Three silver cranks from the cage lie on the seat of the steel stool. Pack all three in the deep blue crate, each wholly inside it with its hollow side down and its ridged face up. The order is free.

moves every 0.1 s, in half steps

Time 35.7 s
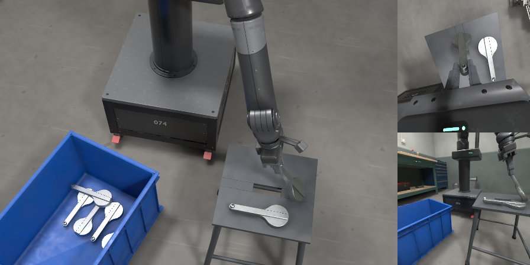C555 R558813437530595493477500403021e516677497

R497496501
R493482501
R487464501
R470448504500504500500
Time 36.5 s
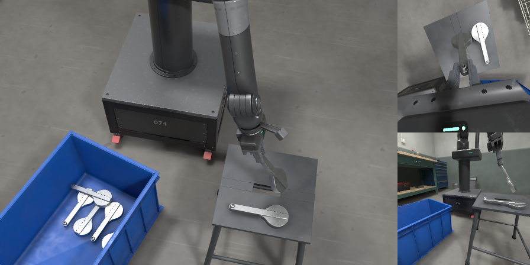C555 R540801440528596491471500404021e505660497

R373496521500514504500
R372502522500514504500
R372504522503512503500
R373508521503512503500
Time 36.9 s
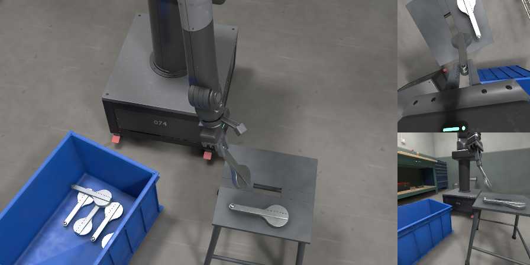C555 R517801444524596489463499407021e488654495

R373512521502514505500
R375518521502514505500
R375520521501514503500
R375524521501514503500
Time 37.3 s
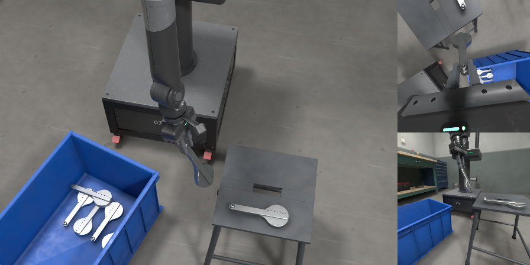C555 R487804449520597488453499412020e470654493

R375528521503512503500
R376530520502512505500
R376530520502514505500
R377536520503514503500
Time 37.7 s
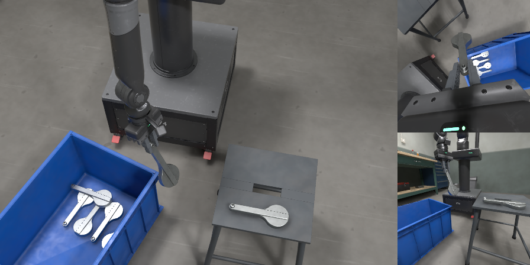C555 R464810453516598488446499416020e453658493

R379542521501512503500e412538507
R384548521501512503500e412546507
R388556521501512503500e421552507
R393566519503512503500e432564505
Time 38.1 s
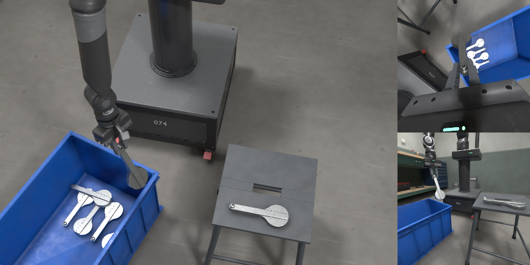C555 R436821457513598488437499422020e435667494

R399574517502510505500
R406584515501510503500
R415592515501510503500
R425600513501508503500
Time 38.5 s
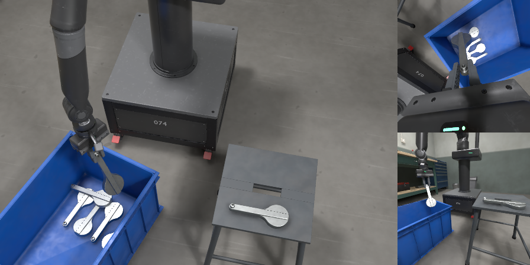C555 R416839461510599489432499427020e423685496

R437606509501506503500
R448614510499506502500
R457618507499506502500
R469622506
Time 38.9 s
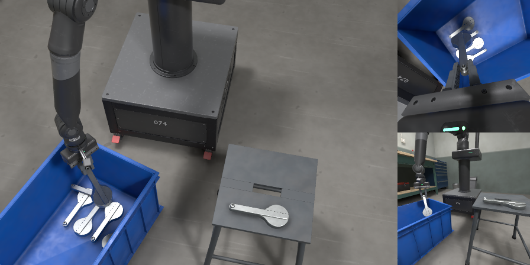C555 R406859463508599490429499430020e419710498

R479620504
R488612501
R494600499499502502500
R499582497
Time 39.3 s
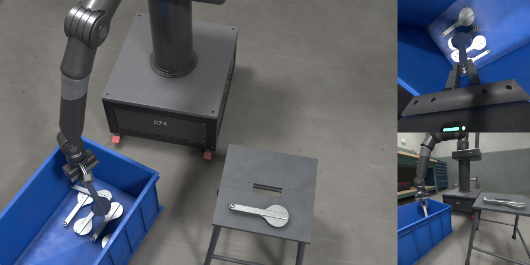C555 R401884464508599490428499430020e423737504

R501566498
R502548496
R501536498
R501518498
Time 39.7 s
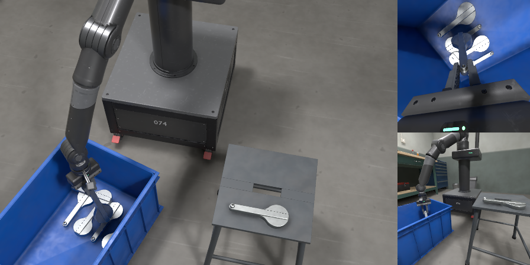C555 R401897464507599490428498431020e428753510

hold
hold
hold
R501500498501500498528
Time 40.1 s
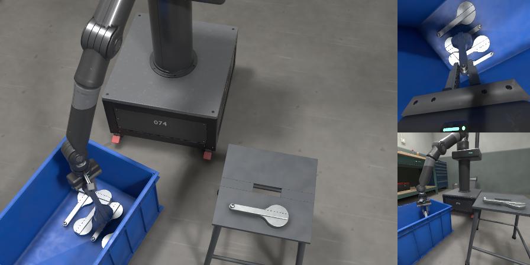C555 R401899464507599490428498431020e428754511

hold
hold
hold
hold
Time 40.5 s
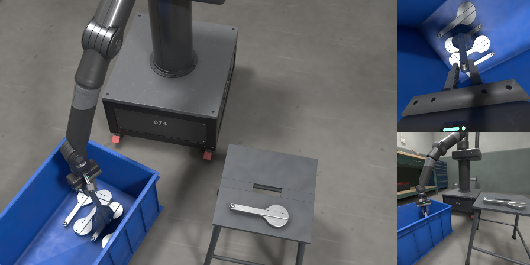C555 R401899463508599490428499431029e428755511

hold
hold
hold
hold
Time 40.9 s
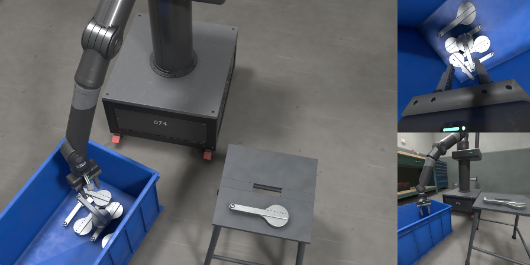C555 R401899463508599490428499431048e428755511

hold
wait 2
R499480497
R498458495
R500430489498498499500
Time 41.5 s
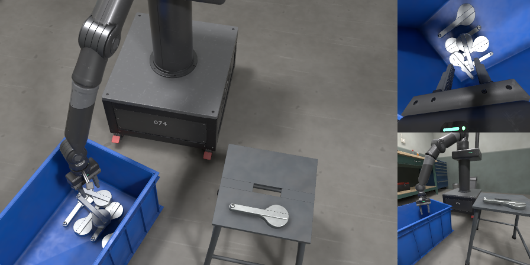C555 R401896463508599490428499431048e427749508

R506410487
R516390479497496497500
R527380475496494494500
R543378471495492491500
